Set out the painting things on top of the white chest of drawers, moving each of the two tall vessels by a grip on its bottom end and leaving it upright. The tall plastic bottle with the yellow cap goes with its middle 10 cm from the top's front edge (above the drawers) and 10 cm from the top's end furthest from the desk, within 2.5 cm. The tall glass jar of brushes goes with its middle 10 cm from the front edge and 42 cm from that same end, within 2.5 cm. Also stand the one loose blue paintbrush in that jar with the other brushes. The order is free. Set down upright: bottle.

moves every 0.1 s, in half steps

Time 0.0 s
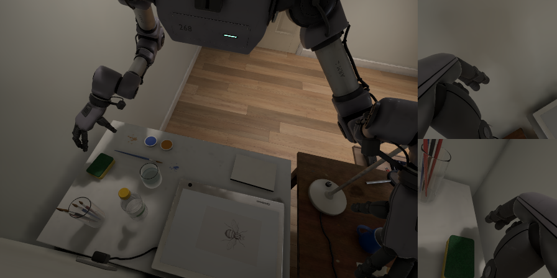C556 R412667353500600490430493429096t515488623i526605624m505606625r484606622l460602603e450627454 L578604262500600500522500597096t515512623i526395624m505394625r484394622l460398603e614612337

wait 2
Rr501490501l500498501
Rr504458494l505476507
Rr505437467l511447495
Rr503451447l512441467
Rr501480455l507464454
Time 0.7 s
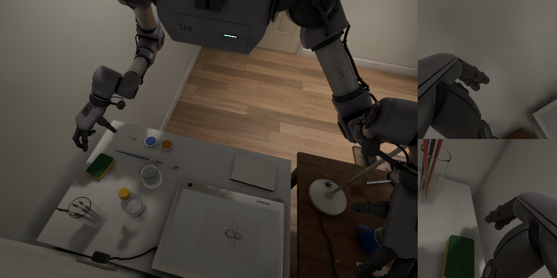C556 R412667353500600490430493429096t515488623i526605624m505606625r489548601l470558605e450627454 L578604262500600500522500597096t515512623i526395624m505394625r484394622l460398603e614612337

Rl501492467
Rr500501493l499502486
Rl500501494
Rr500500499 L493500497498500502500
L485498495497498505500
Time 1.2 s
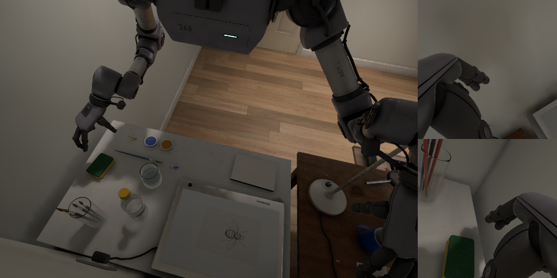C556 R412667353500600490430493429096t515488623i526605624m505606625r489540566l473538560e450627454 L578604262500600499522501597096t515512623i526395624m505394625r484394622l460398603e613612337

L461492489492496512500
L435486480485494519500
L414480478483492526500
L404474480482490530500
L401466485482490532500
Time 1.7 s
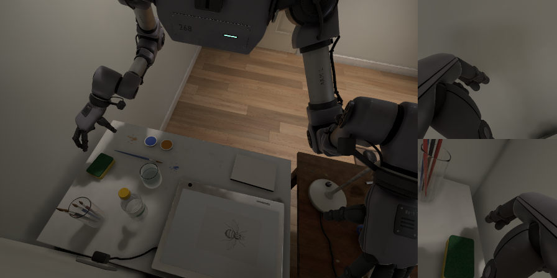C556 R411667353500600491430493429096t515488623i526605624m505606625r489540566l473538560e450627454 L563601258484598489516514598096t515512623i526395624m505394625r484394622l460398603e590623332

L398458490484490534500
L401452495486490533500
L404450501488488533500
L414452507492490530500
L431458510494492524500
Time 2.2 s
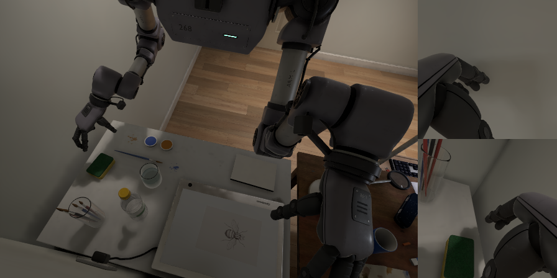C556 R411667353500600491430493429096t515488623i526605624m505606625r489540566l473538560e450627454 L535588256456586473499529596096t515512623i526395624m505394625r484394622l460398603e551625330

L453468509497494517500
L471482506500498510500
L486490503
L496496501500500502500
hold
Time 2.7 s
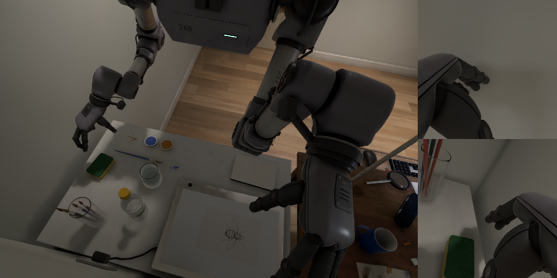C556 R412667353500600490430493429096t515488623i526605624m505606625r489540566l473538560e450627454 L527582257450582471494530595096t515512623i526395624m505394625r484394622l460398603e538622330

hold
hold
B497504500
B491513500
B482526501
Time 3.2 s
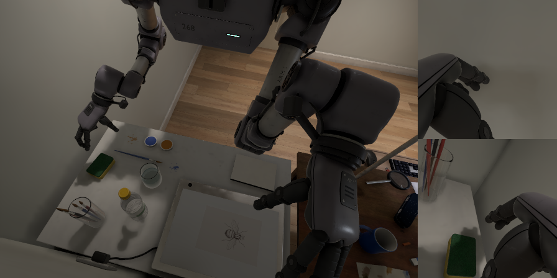C556 R413667354500600490430493429096t515488623i526605624m505606625r489540566l473538560e452627455 L529583258450581471493530595096t515512623i526395624m505394625r484394622l460398603e541622331

B473537501
B467545501
B466548501
B466548501
B469544501
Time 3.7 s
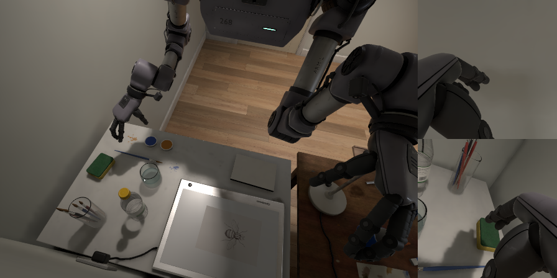C556 R442667365500600491430494429096t515488623i526605624m505606625r489540566l473538560e477627465 L558583270450582471493530595096t515512623i526395624m505394625r484394622l460398603e566622342

B476534501
B485522501
B494509501
hold
hold
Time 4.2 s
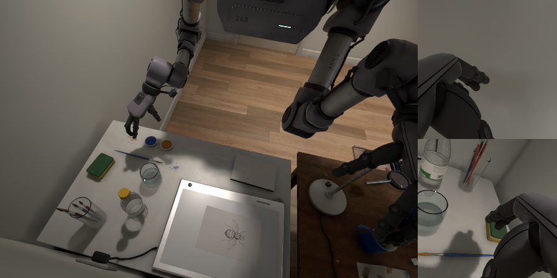C556 R451667368500600490430493429096t515488623i526605624m505606625r489540566l473538560e488627470 L567583273450581471493530595096t515512623i526395624m505394625r484394622l460398603e578622347

hold
hold
R500502498
R493508487500498498500t500503501i500497501m500496500
R485516472497496496500t500505501i500495501m500495500
R468524451497494493500m500495500
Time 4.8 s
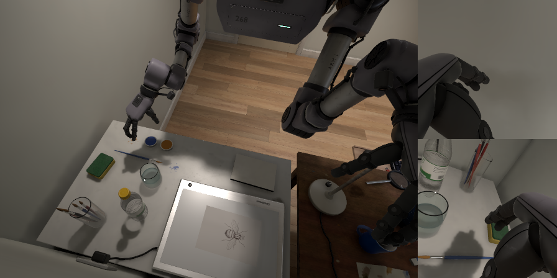C556 R449669366502599490431494428096t515491624i526602625m505603625r489540566l473538560e485628468 L567583273450581471493530595096t515512623i526395624m505394625r484394622l460398603e578622347

R452534432496492489500t500503501i500498500m500499500
R440536418495490487500t500509502i500497501m500496500r500500499l500500499
R433536413493490483500t500502500i500499500m500499500r500500501l500501500
R429532414492492479500t500504501i500498501m500498501r500500499l500500499
R425526415491494475500t500510501i500494500m500494500r500500497l500500498
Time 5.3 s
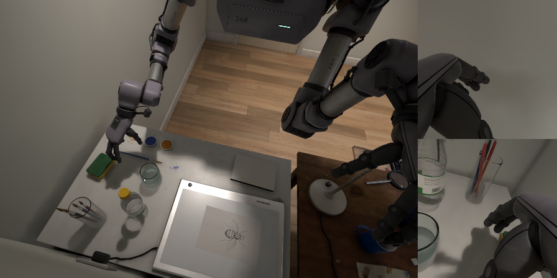C556 R435678346516598486436499423087t515497625i525599626m505599626r489540566l473538559e460629452 L567583273450581471493530595096t515512623i526395624m505394625r484394622l460398603e578622347

R422522413489496474500t500497499i500500499m500500499r500500501l500500501
R422518411484496470500m500502500r500500502l500500501
R425516415480498469500r500500502
R424514413476502470500m500501500
R427514414474506472500
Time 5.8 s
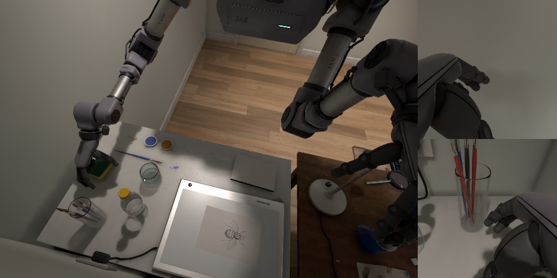C556 R416682322542587473439505421090t515494624i525599625m505599626r489540566l473538559e445627429 L567583273450581471493530595096t515512623i526395624m505394625r484394622l460398603e578622347

R429514416473510475500
R439510426474512481500
R453510438479512486500
R472508461486508492500
R485504476491504496500
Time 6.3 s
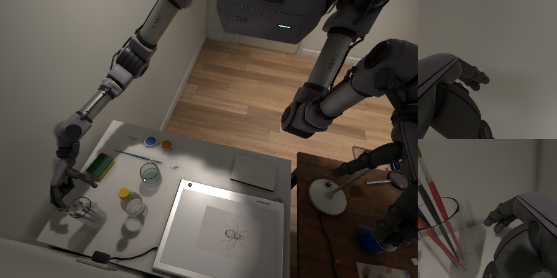C556 R403684304552572454433501425090t515494624i525599625m505599625r489540566l473538559e441623406 L567583273450581471493530595096t515512623i526395624m505394625r484394622l460398603e578622347

hold
R500502498500502500500
hold
hold
R505512493t500502500i500497500m500498500
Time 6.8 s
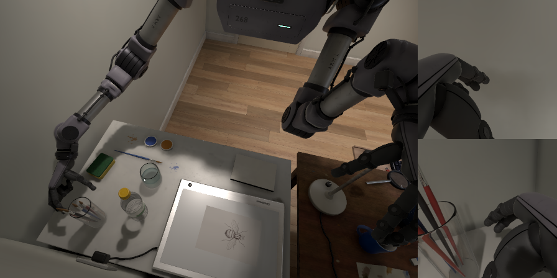C556 R402684303552571452433500426090t515494624i525599625m505599625r489540566l473538559e441623405 L567583273450581471493530595096t515512623i526395624m505394625r484394622l460398603e578622347

R512528486i500498500m500499500
R525550471t500513502i500493501m500494500r500500499l500500499
R535564461t500502500i500498500m500498500r500500499l500500501
R540558456t500504500i500497500m500498500l500500501
R536540463t500514500i500493501m500493500r500500498l500500498
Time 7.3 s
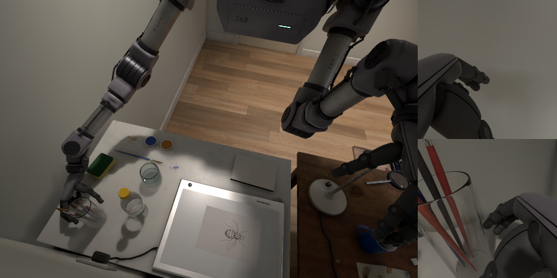C556 R408695297553570452433500426078t515501625i525593625m505595625r489540566l473538559e446621389 L567583273450581471493530595096t515512623i526395624m505394625r484394622l460398603e578622347

R522522477t500498499i500502500m500499500r500500501l500499500
R514512487t500494499m500502500r500500501
R507506495t500490499l500500501
R504502497t500496500
Rt500499500
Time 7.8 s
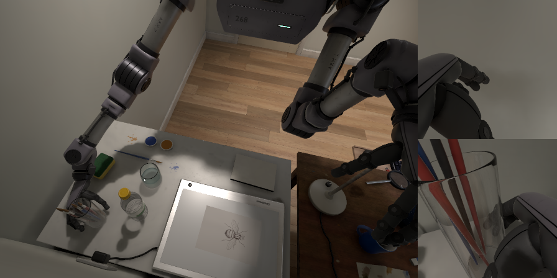C556 R413699292552571452433500426081t515498624i525595625m505595625r489540566l473537559e448619383 L567583273450581471493530595096t515512623i526395624m505394625r484394622l460398603e578622347

hold
hold
hold
hold
hold
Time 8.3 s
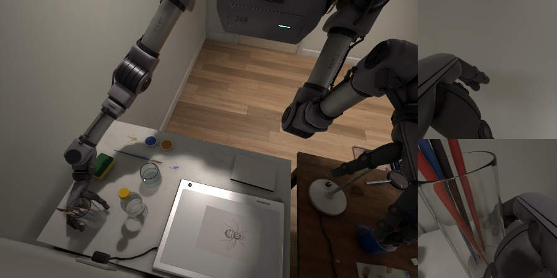C556 R413699292552571452433500426081t515499624i525595625m505595625r489540566l473537559e448619383 L567583273450581471493530595096t515512623i526395624m505394625r484394622l460398603e578622347

hold
Rt500503500i500498500m500497500
Rt500506500i499494500m500494500
Rt500509500i499491500m500491500
Rt500510500i499490500m500490500
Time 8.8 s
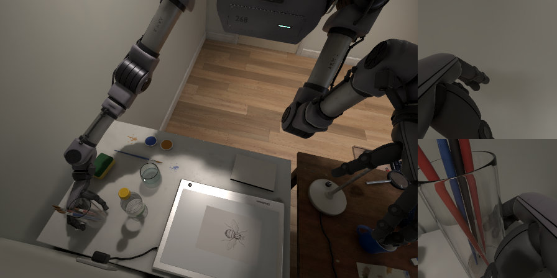C556 R413699292552571452433500426069t515505624i524589625m505589625r489540566l473537559e448619383 L567583273450581471493530595096t515512623i526395624m505394625r484394622l460398603e578622347

Rt500511500i499490500m500490500
Rt500501500i500499500m500499500
Rt501513499i500495500m500495499r500500499l500500499
Rt502531495i499487499m500487497r500500497l500500497
Rt504545486i498478496m500479494
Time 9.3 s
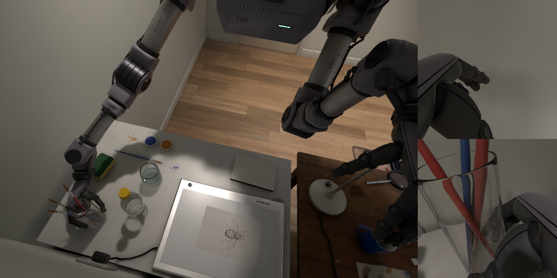C556 R413699292552571452433500426054t515513624i524582626m505582625r489540565l473538558e448619383 L567583273450581471493530595096t515512623i526395624m505394625r484394622l460398603e578622347

Rt504543487m500479494r500500497l500500497
Rt504545484i498474494m500474492r500500497
Rt504545485m500474493l500500498
R500498500t504543486i498475495m500476493r500500497l500500498
R500494500500498500500t504539489i498479497m500479495l500501498
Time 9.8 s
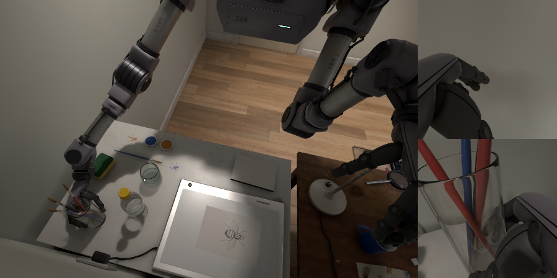C556 R413699292552571452433500426052t514514625i524581625m505581625r489540560l473538554e448619383 L567583273450581471493530595096t515512623i526395624m505394625r484394622l460398603e578622347

R503484504500494500500t504533492i499483497m500483496r500501497l500501498
R510464510498488500500t504526494i499486498m500486497l500501498
R523448524498480500500t503522496i499488498m500488497r500501498
R540438541500472500500t503519497i499489499m500488498r500501499l500501499
R553436553500466500500t503523496i499488498m500487497r500501499
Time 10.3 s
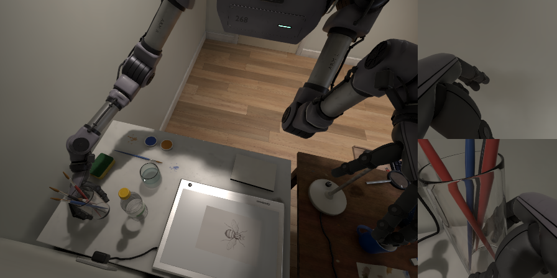C556 R418690298558571460443500418053t514513624i524581625m505581625r488542557l473539552e448626398 L567583273450581471493530595096t515512623i526395624m505394625r484394622l460398603e578622347

R563440561500466498500t504529494i499485498m500485497r500501499l500501499
R570446566500470498500t504535491i499482497m500482495
R572454568500474498500t505540488i498480496m500479494r500501500
R574460567498478498500t505540489
R574464567498482498500t504539489
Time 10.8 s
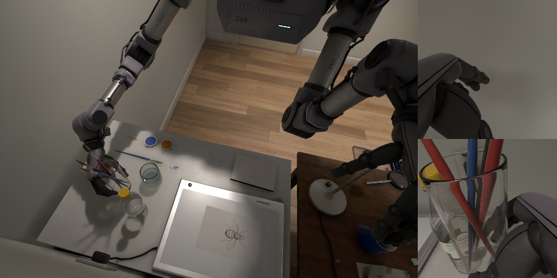C556 R437676317566572476466500406052t515513624i524580625m505581625r488543556l472540551e444627423 L567583273450581471493530595096t515512623i526395624m505394625r484394622l460398603e578622347

R576470569500486498500t504537490i498481497m500481495
R578478569500490498500t504534492i499483498m500483496
R581484570500492498500t504530493i499485498m500484496
R583492570499494496500t504528495i499486498m500485497
R583498570500496498500t504526495m500486497
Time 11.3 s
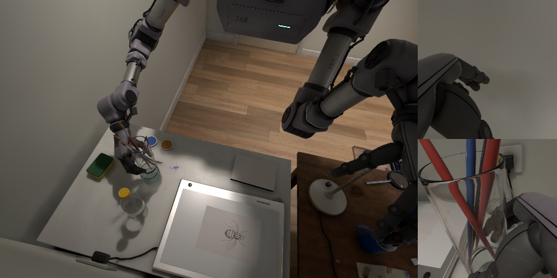C556 R458672335568571481473500404053t515513624i524580625m505581625r488543556l472540551e445623445 L567583273450581471493530595096t515512623i526395624m505394625r484394622l460398603e578622347

R584508567i499487498
R584516567500498498500
R584524565t503529494i499485498m500485496
R579532562t503533493i499483498m500483496
R576542559500498500500t503533492i499483497
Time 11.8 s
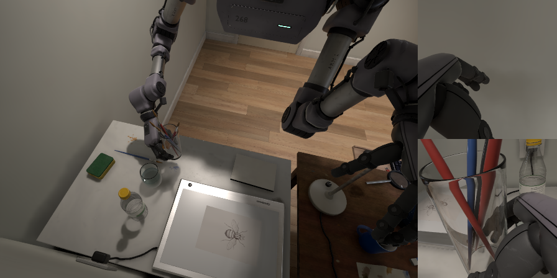C556 R479678352568571481474500403053t515513624i524580625m505581625r488543556l472540551e462625462 L567583273450581471493530595096t515512623i526395624m505394625r484394622l460398603e578622347

R574550555
R568560548500496500500
R556562538500494500500t504532493
R535554526500494500500
R517538513
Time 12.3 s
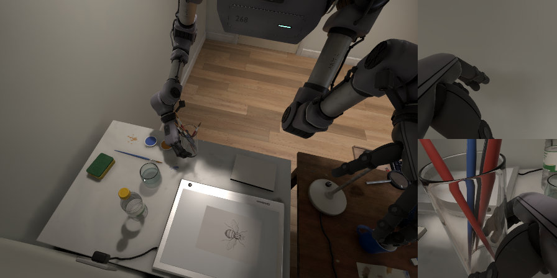C556 R493693363569571484477499403053t515513624i523580625m505581625r488543556l472540551e483628467 L567583273450581471493530595096t515512623i526395624m505394625r484394622l460398603e578622347

R505522505500496500500t504531493i499485498m500485496
R502512502
Rt504530494
hold
hold
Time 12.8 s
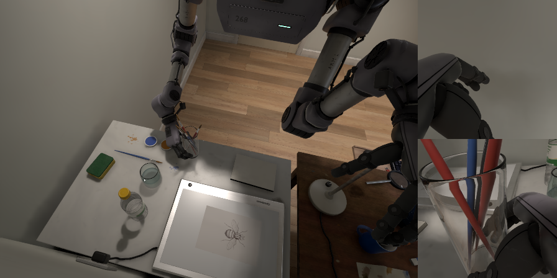C556 R494696363569571485479500402053t515513624i524580625m505581625r488543556l472540551e483629466 L567583273450581471493530595096t515512623i526395624m505394625r484394622l460398603e578622347

Rt503530494
hold
R498498498
hold
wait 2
R498500500
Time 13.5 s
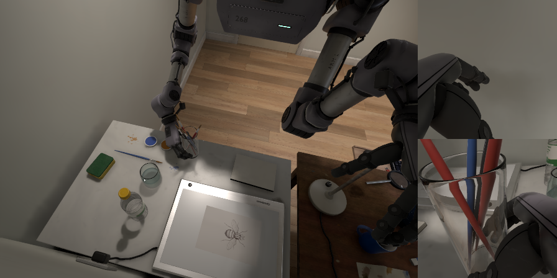C556 R494695363569571485479500402053t515513624i523580625m505581625r488543556l472540551e483629466 L567583273450581471493530595096t515512623i526395624m505394625r484394622l460398603e578622347

R498504500
R500508500
R500510500
R500512500
R498512500
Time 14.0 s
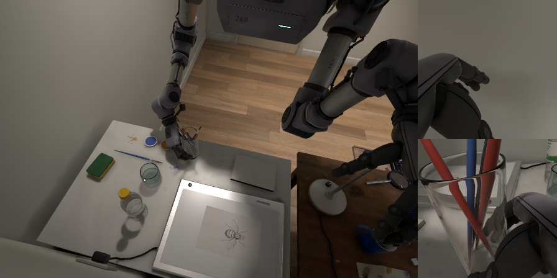C556 R494698363569571485479500402053t515513624i523580625m505581625r488543556l472540551e483629465 L567583273450581471493530595096t515512623i526395624m505394625r484394622l460398603e578622347

R500510498
R500510500
R500510500
R500498500t503532493
hold
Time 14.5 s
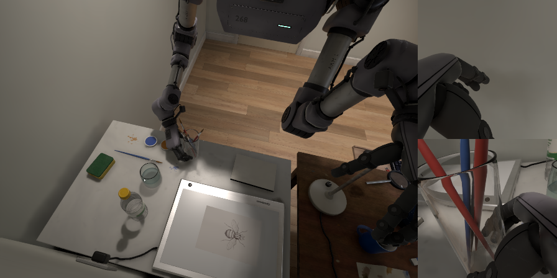C556 R494699363569571485479499402053t516512624i523580625m505580625r488543556l472540551e483630464 L567583273450581471493530595096t515512623i526395624m505394625r484394622l460398603e578622347

hold
R498500500
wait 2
R500500500t502528494i499487498m500487497
Rt501512499i500494500m500494499
Rt500499500i500501500m500500501
Rm500501500
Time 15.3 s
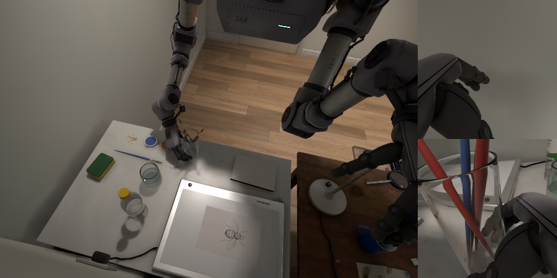C556 R494699363569571485479499402055t515511624i524581626m505581625r488543556l472540551e483630464 L567583273450581471493530595096t515512623i526395624m505394625r484394622l460398603e578622347

R500500502i500501500
Rt500500499m500501500
Rt500498500i500502500m500502500
Rt500494500i501506500m500506500r500499502l500499502
Rt500492500i501509500m500509500r500499505l500499504
Rt500492500i501510500m500510500r500499505l501498505
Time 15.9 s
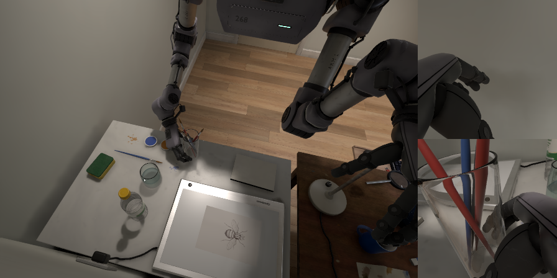C556 R494699363569571485479500402069t515505624i524588626m505589625r488542558l473539553e483630464 L567583273450581471493530595096t515512623i526395624m505394625r484394622l460398603e578622347

Rt500491500i501509500m500510500r500499505l500498505
Rt500492500i501508500m500509500r500499504l500499504
Ri500504500m500505500r500498504l500500503
Rm500501500r500499503
hold
R494498501
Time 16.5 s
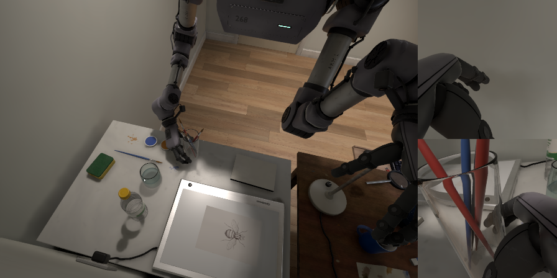C556 R494699363569571485479500402090t515494624i525599626m505600625r489540566l473537559e483630464 L567583273450581471493530595096t515512623i526395624m505394625r484394622l460398603e578622347

R486494503
R466484504502500500500
R442472507
R431454513
R434442519498500498500
